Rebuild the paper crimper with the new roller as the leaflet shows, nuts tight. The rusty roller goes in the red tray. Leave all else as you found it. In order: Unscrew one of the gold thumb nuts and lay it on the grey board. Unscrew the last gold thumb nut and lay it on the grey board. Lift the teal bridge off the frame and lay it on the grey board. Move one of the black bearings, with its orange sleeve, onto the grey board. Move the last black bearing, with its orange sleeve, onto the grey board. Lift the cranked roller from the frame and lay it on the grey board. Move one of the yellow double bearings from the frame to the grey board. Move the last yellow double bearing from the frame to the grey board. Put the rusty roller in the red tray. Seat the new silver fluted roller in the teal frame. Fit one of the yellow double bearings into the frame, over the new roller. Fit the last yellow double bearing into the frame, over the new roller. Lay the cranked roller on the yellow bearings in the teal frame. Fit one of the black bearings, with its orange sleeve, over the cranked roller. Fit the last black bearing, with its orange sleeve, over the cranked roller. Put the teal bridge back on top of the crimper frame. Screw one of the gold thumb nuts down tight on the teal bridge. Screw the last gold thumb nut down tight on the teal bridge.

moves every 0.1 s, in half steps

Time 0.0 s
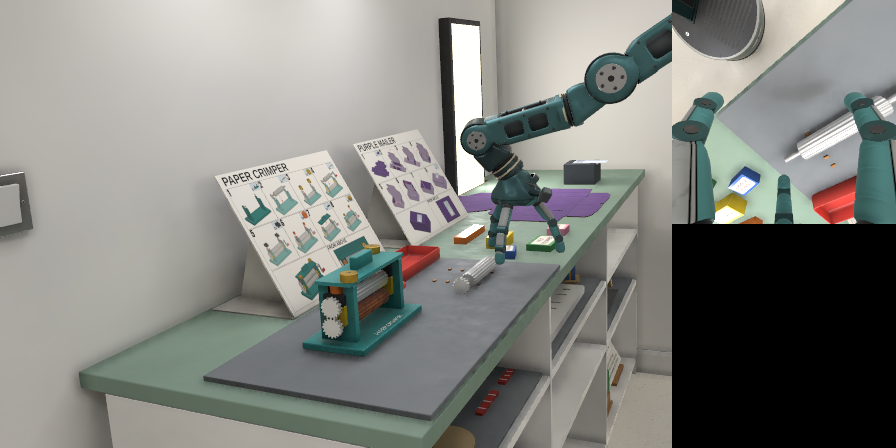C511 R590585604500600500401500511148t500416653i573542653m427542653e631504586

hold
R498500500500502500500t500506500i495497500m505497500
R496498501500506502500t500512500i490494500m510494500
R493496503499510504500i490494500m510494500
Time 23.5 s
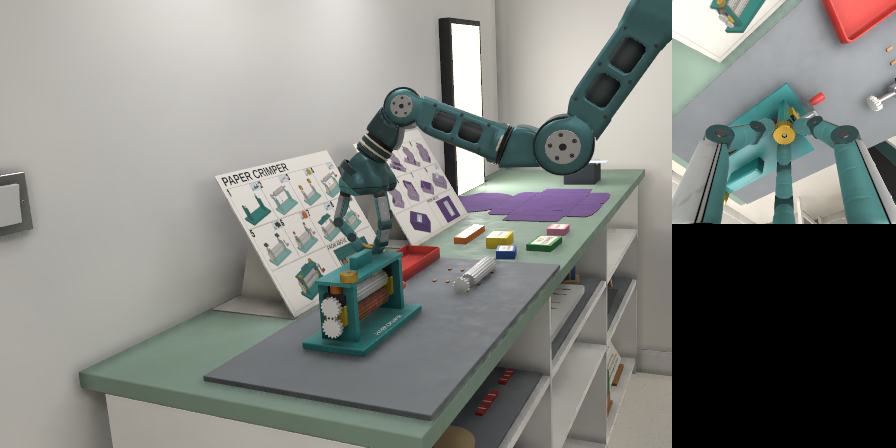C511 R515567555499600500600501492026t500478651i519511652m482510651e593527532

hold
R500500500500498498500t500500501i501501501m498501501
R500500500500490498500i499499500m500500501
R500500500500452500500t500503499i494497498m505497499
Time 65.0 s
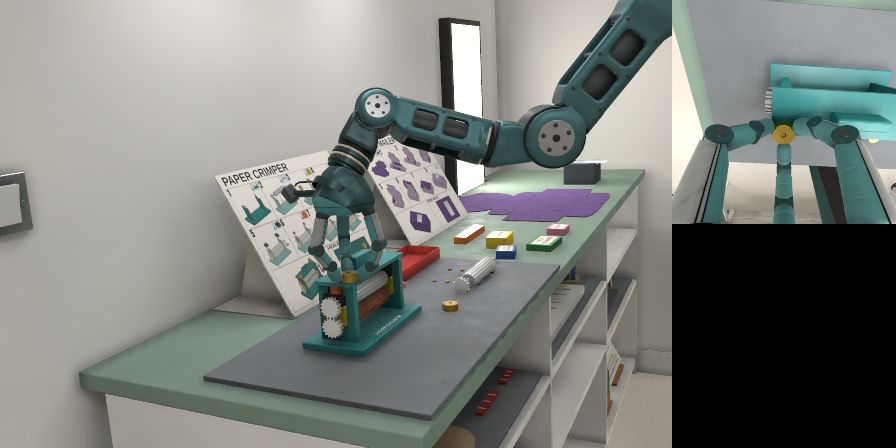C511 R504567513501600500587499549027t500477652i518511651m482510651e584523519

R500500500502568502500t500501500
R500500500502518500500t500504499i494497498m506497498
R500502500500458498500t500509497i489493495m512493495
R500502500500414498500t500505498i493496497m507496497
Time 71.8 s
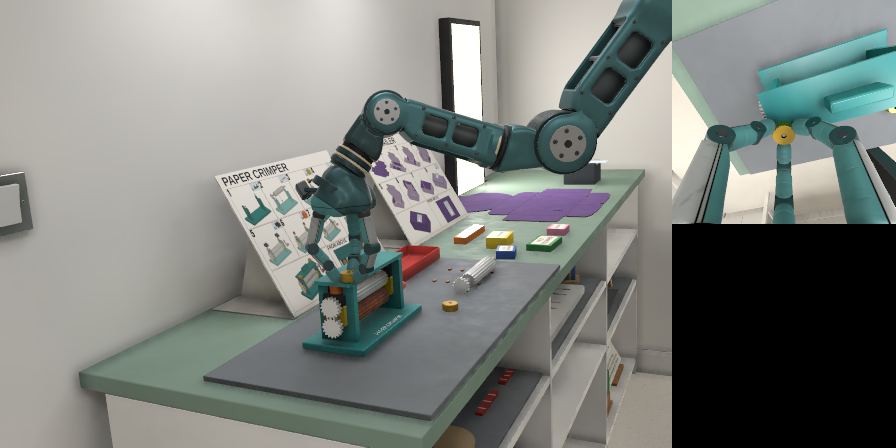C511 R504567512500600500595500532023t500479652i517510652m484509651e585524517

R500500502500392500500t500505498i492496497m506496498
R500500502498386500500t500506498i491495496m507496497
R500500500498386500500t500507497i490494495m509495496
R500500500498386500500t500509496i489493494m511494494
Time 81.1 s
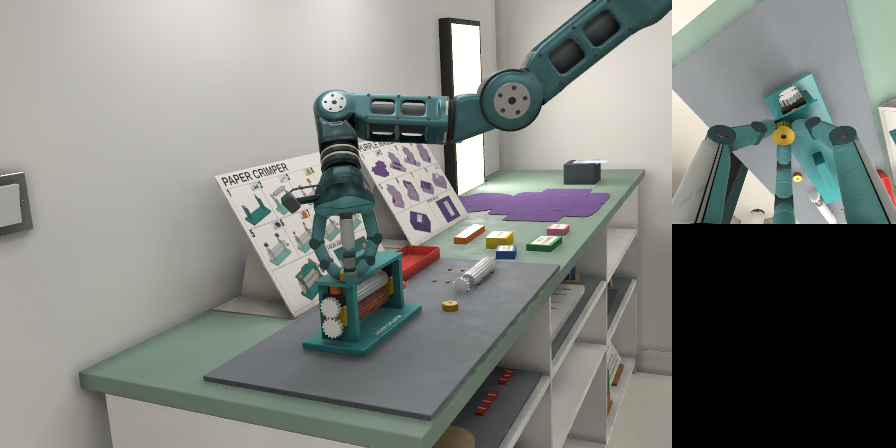C511 R504567513500600500495500600022t500480651i517510651m484509651e569508524

R500498498500452500500t500499500i500500501m501500500
R500498498500510500500i501501500m499500500
R500500500500566500500t500499500
R500500500500602500500
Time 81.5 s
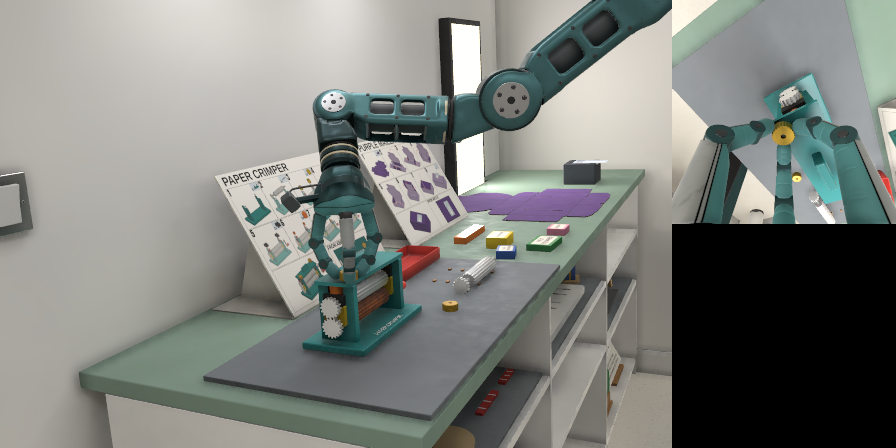C511 R504567513500600500504500600026t500478652i518510651m482510651e569507524

R502500500500614500500
R500500498500616500500
R500502498500616500500
R500502500500616500500
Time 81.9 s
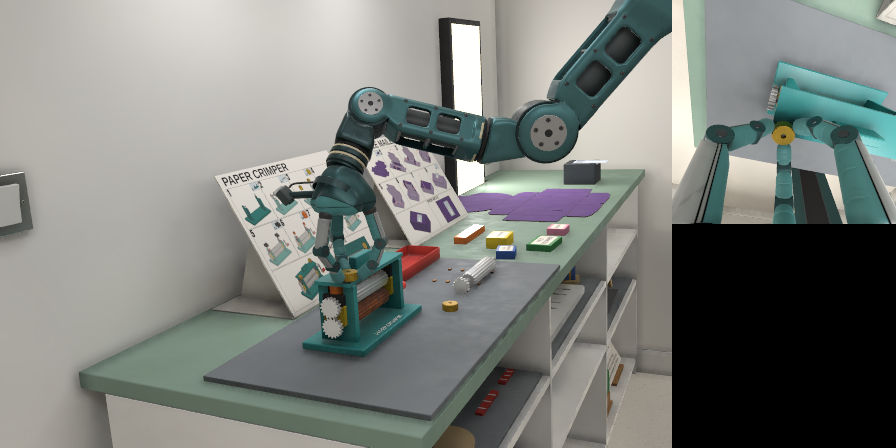C511 R504567513501600500576500565026t500478652i518511651m482510651e581520521

R500500498502614500500
R500500498502590502500
R498500498502546502500t500501499
R500500500500514502500
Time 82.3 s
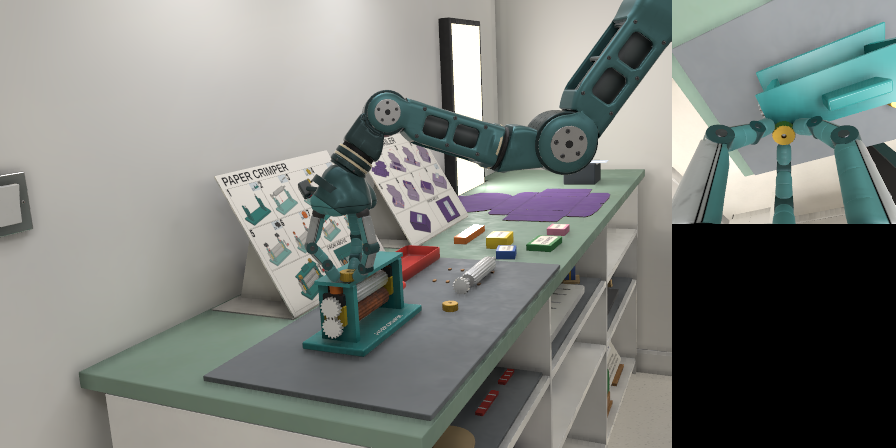C511 R504567512500600500598500519026t500478651i519511651m482510651e586524517

hold
Rm501499499
hold
R500500500500498498500t500502501i498499501m498501501
Rt500501500i498499499m502499500
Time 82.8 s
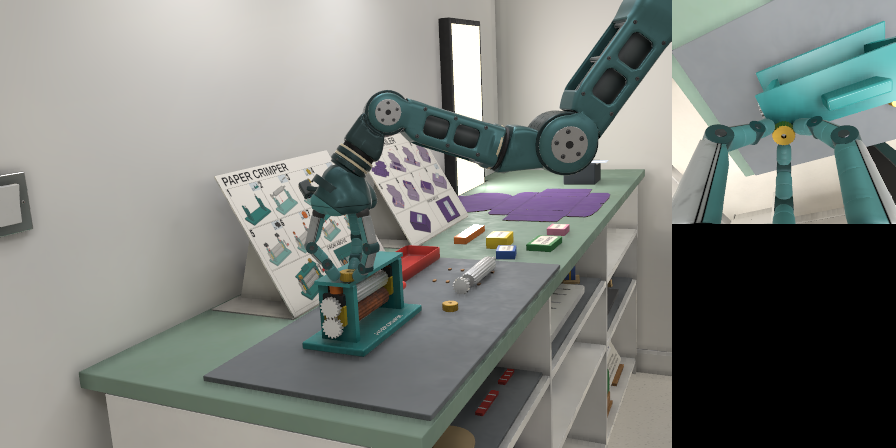C511 R504567512500600500598500519026t500479651i519511652m482511651e586524517

R500500500500474500500t500504499i494496497m506496498
R502500500500432500500t500502499i496498498m505497498
R500500500500398500500t500504499i494497498m505497498
R500500500500386500500t500505498i494496498m506497498
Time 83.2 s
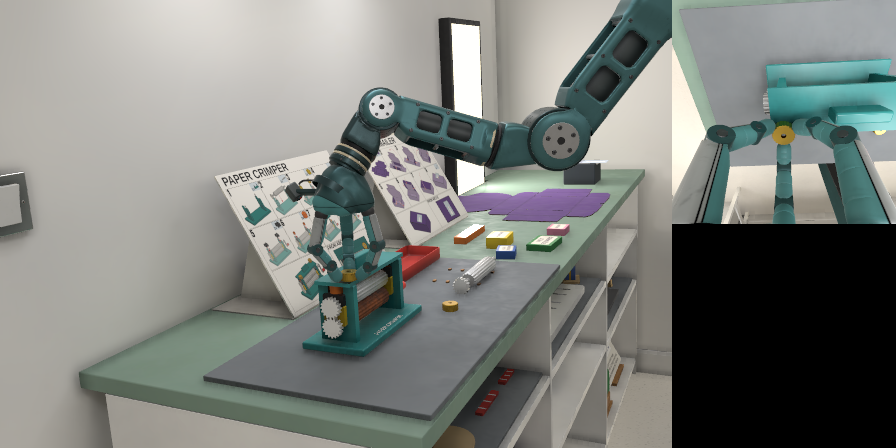C511 R504567513500600500582500557024t500479652i517510651m483510651e584522519

R500500500500386500500t500506498i492495497m507496497
R500500500498386500500t500507497i491494496m509495496
R500500500498386500500t500508497i490494495m510494496
R500500500500388500500t500509496i488493494m511493495
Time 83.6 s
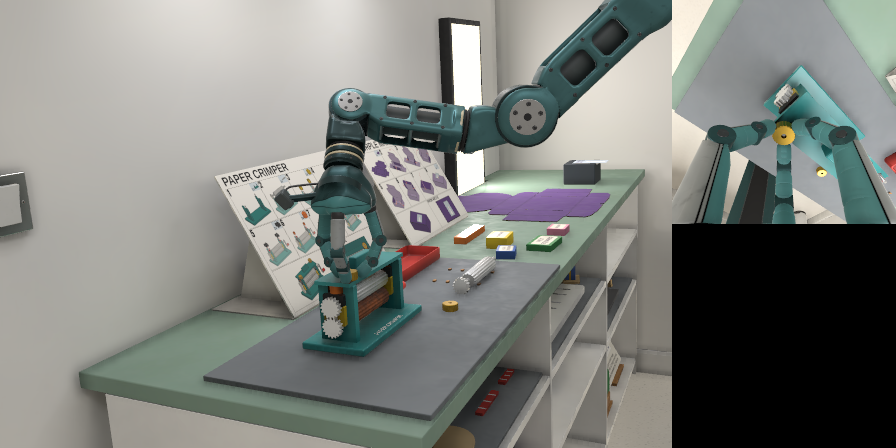C511 R504567513500600500515500599023t500480651i517510651m483510651e573512523

R500500500500410500500t500504498i494496497m505497497
R500500500500452498500t500499500i500500501m499500500
R500500500500508498500i501501500
R500500500500566500500t500498500m499501500
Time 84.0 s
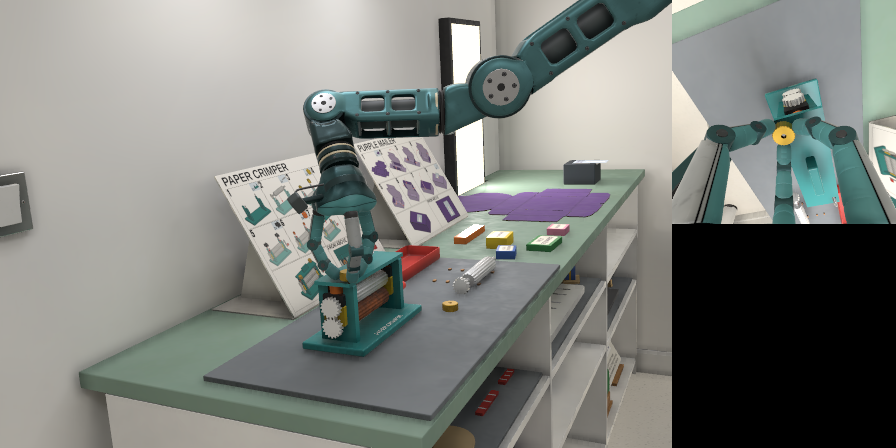C511 R504567513500600500479500598025t500479652i518510652m482511652e566503524

R502500500500602500500t500499500
R502500500500614500500
R500500498500616502500
R500500498500616502500
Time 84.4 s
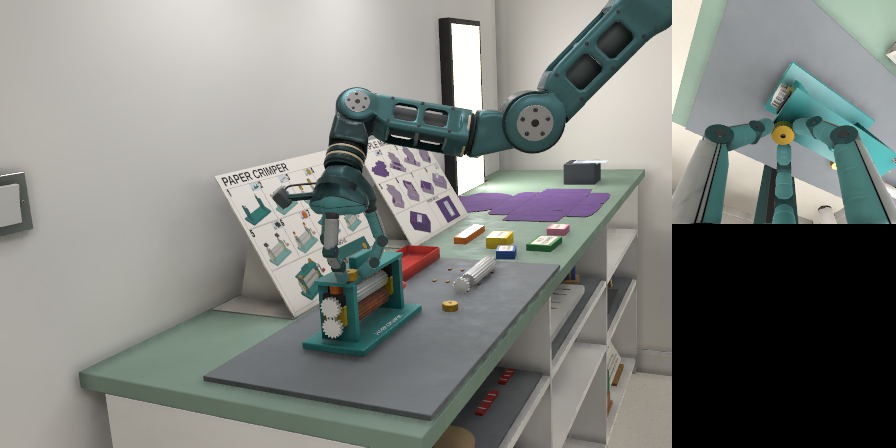C511 R504567513501600500543499590027t500477652i518511652m482511651e578518522

R500500498500614502500
R500500500502614500500t500501500
R500500500502590502500t500499501i501501501m499501501
R498498498500546502500t500503499i496498499m503498499
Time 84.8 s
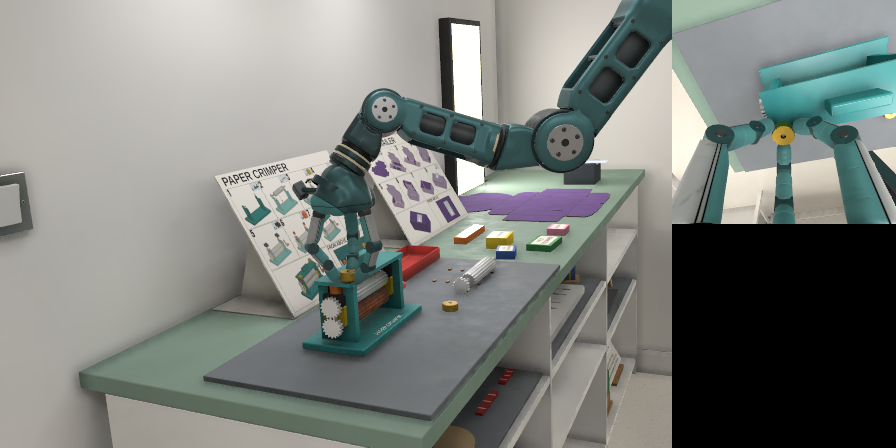C511 R504567513500600500597500526027t500478652i519511652m481511651e586524517

R500500498500488500500t500507497i491495496m509495496
R500500502502432498500t500510496i487492494m513492494
R500500502500398500500t500506498i491495496m506496497
R500500502500386500500
